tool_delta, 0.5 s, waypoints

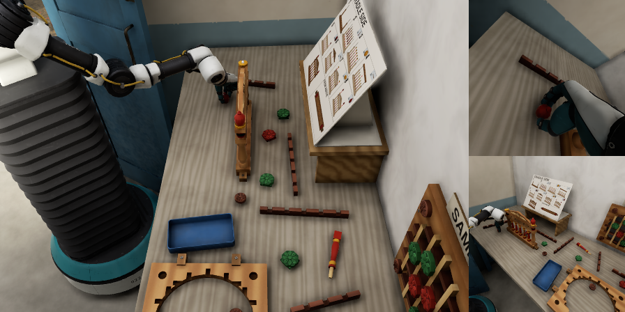R -99 999 1253, 0 100 0, 40 0 92, 28, tips 15 23 125, 24 67 126, 6 66 126, -10 42 59, -22 41 54. Base. Camera 1024, -5 73 68, 100 6 0

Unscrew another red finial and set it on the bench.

R500500500500500500515t500494500i500509499m500510499r500500504l500500504
